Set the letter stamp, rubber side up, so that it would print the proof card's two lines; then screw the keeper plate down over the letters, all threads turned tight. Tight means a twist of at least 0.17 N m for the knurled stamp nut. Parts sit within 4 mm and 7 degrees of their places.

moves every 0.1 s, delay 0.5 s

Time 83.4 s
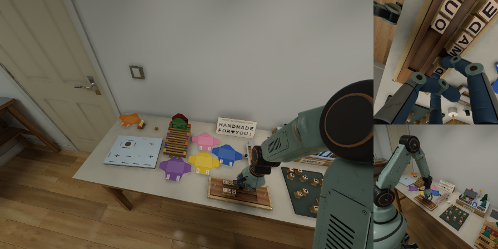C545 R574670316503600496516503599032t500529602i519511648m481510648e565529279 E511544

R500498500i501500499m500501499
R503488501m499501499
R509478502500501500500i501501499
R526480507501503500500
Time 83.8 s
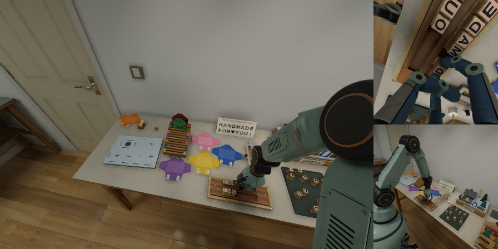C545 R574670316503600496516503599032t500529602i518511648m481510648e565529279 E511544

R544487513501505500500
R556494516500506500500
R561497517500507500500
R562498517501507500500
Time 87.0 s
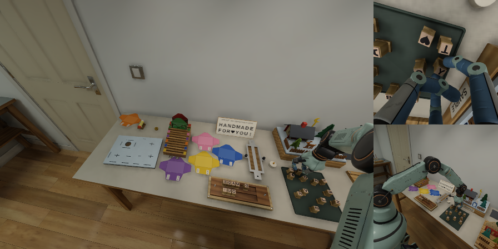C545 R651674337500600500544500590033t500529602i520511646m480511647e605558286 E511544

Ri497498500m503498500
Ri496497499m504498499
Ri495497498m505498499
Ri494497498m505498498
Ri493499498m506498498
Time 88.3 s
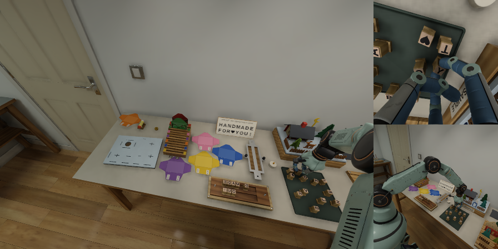C545 R651674337500600500544500590025t500529602i515508647m485508647e605557285 E511544

R448488484499522502500
R443494483499523502500
R443497483499523501500
R443499483499523501500
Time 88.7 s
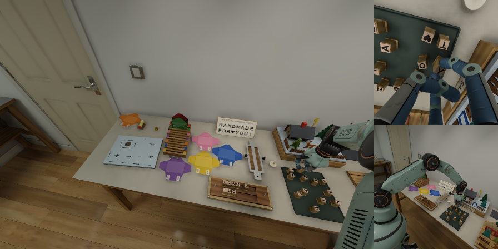C545 R647663336500600501551499586026t500529602i515508647m485508647e599547282 E511544

R443500483499523502500
R442500482499523502500
R442500482499523502500
R442501483499523502500
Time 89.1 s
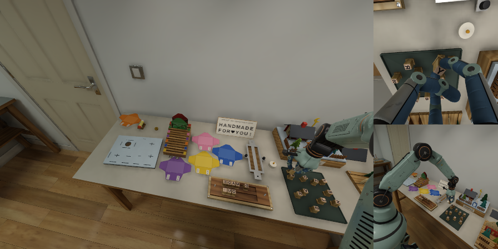C545 R624658329499600500576501565026t500529602i515508647m485508647e586534277 E511544

R443501483499523502500
R444502483499523502500
R445504484499523502500
R454509486499521502500
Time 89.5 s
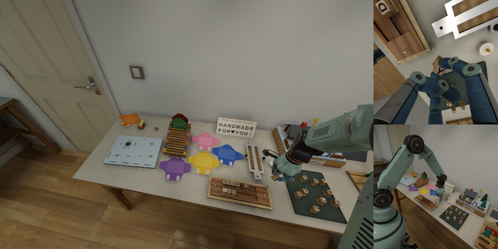C545 R599658322498600499593502536025t500529602i515508647m485508647e575526272 E511544

R465513490499518501500
R481517495499511501500
R494517498
R500511500
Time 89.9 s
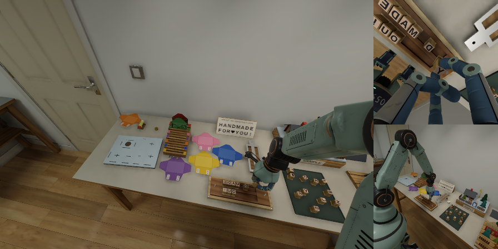C545 R575658314496600499600504502026t500529602i515508647m485508647e565522269 E511544

hold
hold
hold
R497502501499497498500
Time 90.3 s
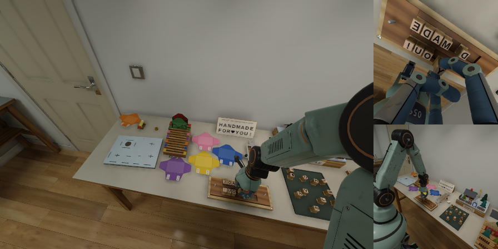C545 R562664310495600499598505481025t500529602i515508647m485508647e561524273 E511544

R495503502498495497500
R495503502498496498500
R498502501
R500503500
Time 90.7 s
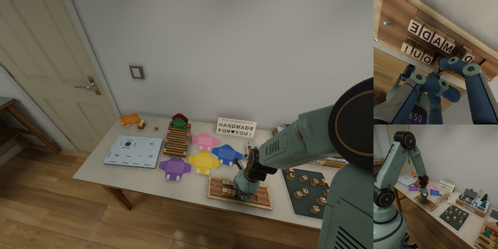C545 R562666310495600499598505481026t500529602i515508647m485508647e561525274 E511544

R501504500
R500505500
R500505500
R499504500
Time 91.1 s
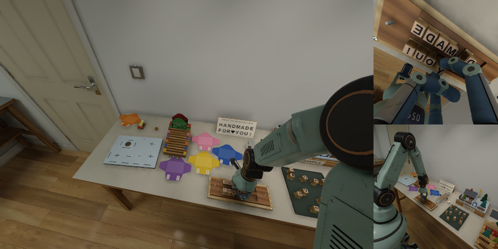C545 R561667311498600496599502486025t500529602i515508647m485508647e560526275 E511544

R499503500
R499502500
R499502500
Rm506499498
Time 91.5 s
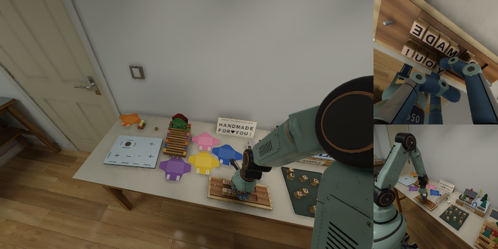C545 R560669311498600496599502486026t500529602i515508647m485508647e560527277 E511544

hold
hold
hold
Ri503501500m497502500
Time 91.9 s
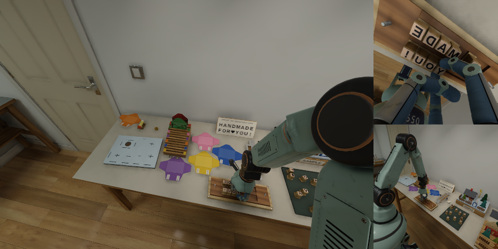C545 R560670311498600497599502486025t500529602i514508647m485508647e560528278 E511544

hold
hold
Ri503502499m498502499
Ri503502500m499501500
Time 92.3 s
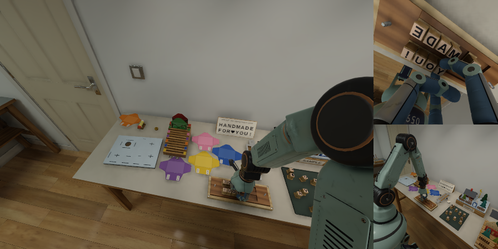C545 R560670311498600497599502486025t500529602i514508646m484508647e560528278 E511544

Ri504502500
Ri506503502
Rm501499500
Ri507502502
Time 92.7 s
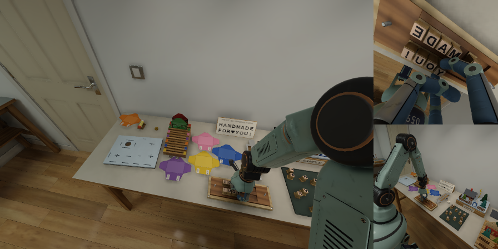C545 R560670311498600497599502486028t500529602i514509645m481510647e560528278 E511544

hold
R500501501i507501502
Ri507501502
R500499501
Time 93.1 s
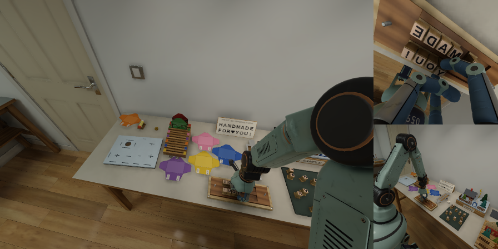C545 R560670311498600497599502486030t500529602i515510645m480510647e560528278 E511544

R503490501500500500500
R508480502i505502502
R525481504500502500500i500502501m500501500
R544487507500505500500m499501500
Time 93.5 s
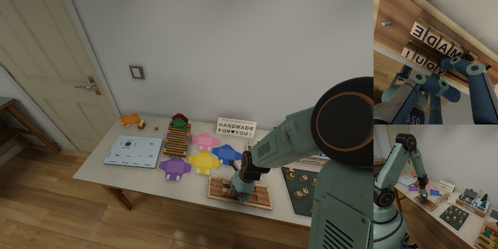C545 R560670311498600497599502486030t500529602i516509645m481510647e560528278 E511544

R555493509500506499500i498500500
R560496510500506499500m499501500
R561498509500506499500
R560499509501506499500i499500500
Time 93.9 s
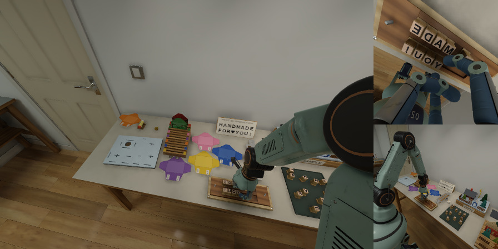C545 R565664312498600497599502484034t500529602i522511647m481510647e562524273 E511544

R560500510501506498500
R561500510500506498500
R560500510500506499500
R560500509501506499500
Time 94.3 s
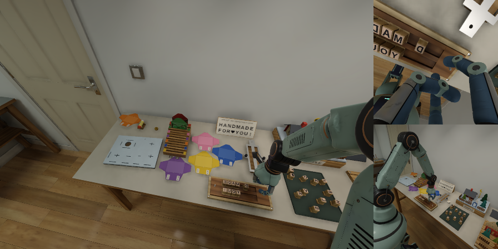C545 R590662316498600498597502475034t500529602i520511647m480511647e573526273 E511544

R560501509501506499500
R561501510500506499500
R560502510500506498500
R559504510501506498500
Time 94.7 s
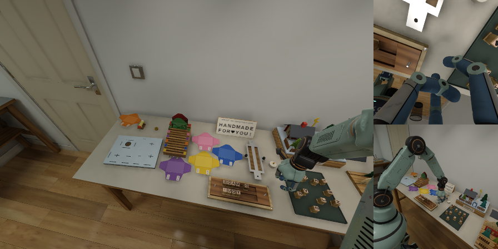C545 R616661320498600498594501467033t500529602i520511647m480511647e585532275 E511544

R551507508501505499500
R542510506501505499500
R527512505
R513513503
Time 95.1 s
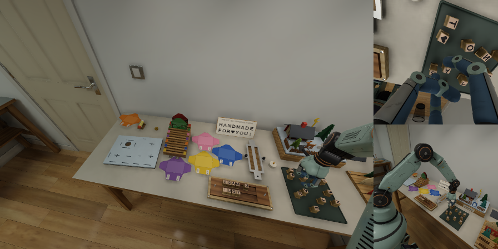C545 R643662324499600499591501458033t500529602i520511647m480511647e598541277 E511544

R504509501
hold
hold
hold
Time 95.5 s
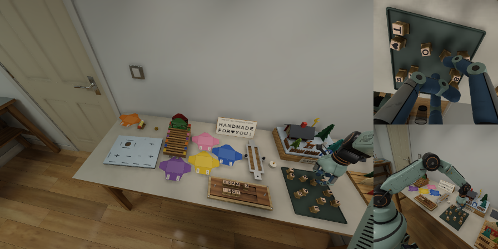C545 R661666327499600500588501452033t500529602i520511647m480511647e608553279 E511544

R500505499500501500500
R501510499
R501511499
R500510500
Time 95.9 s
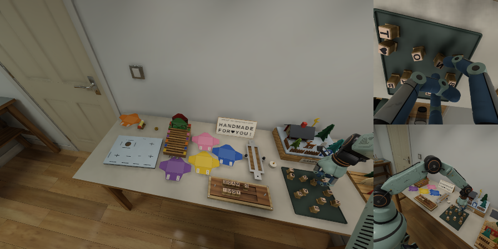C545 R662668327500600500588500452033t500529602i520511647m480511647e609555280 E511544

R500508500
R500505500
hold
hold
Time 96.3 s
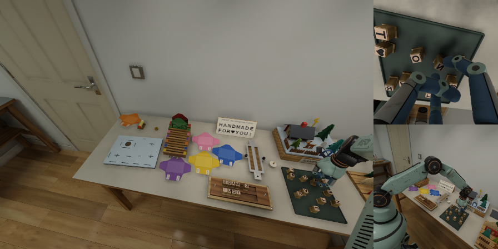C545 R662672327500600500587500452033t500529602i520511647m480511647e610556280 E511544

hold
Ri497499501m503499501
hold
Ri497498500m503498500
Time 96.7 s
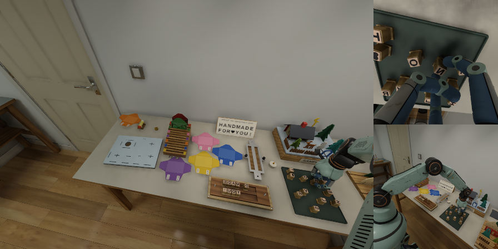C545 R662674327500600500587500452033t500529602i520511647m480511647e611558281 E511544

Ri496497499m505497499
Ri496497499
hold
Ri495498499m505498498
Rm506499498
Ri493499498m507499498
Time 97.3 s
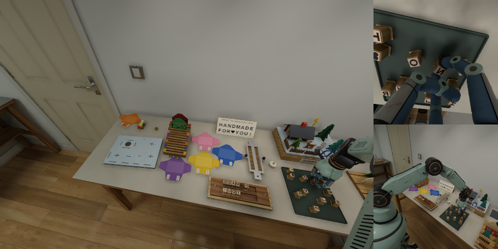C545 R662674327500600500587500452029t500529602i517510648m483510648e611558281 E511544

Rm507500497
Ri492501497
Rm507501498
R500498500
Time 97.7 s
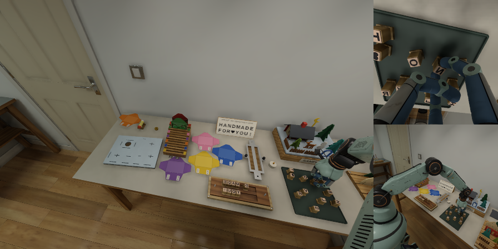C545 R662674327500600500587500452026t500529602i516508648m485508648e611558281 E511544

R500487500
R499476500500498500500
R495472499500486500500
R489474498499473500500
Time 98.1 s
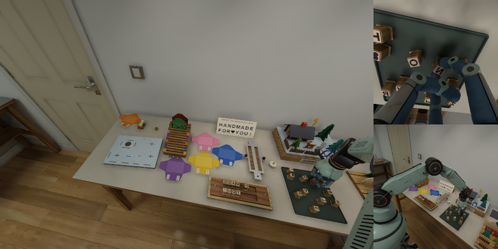C545 R662674327500600500587500452026t500529602i515508648m485508647e611558281 E511544

R479481497499464500500
R472488497499459500500
R467492496499456500500
R463495495499455500500
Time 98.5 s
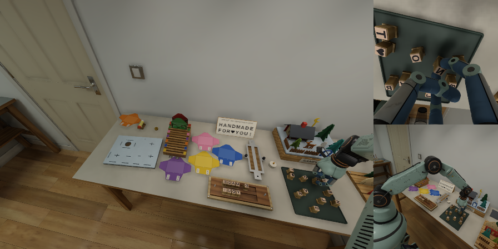C545 R662667327500600500589500455027t500529602i514509647m485509648e608552279 E511544

R461497495499456501500
R460498495499456501500
R459499495499455501500
R459500495499456500500
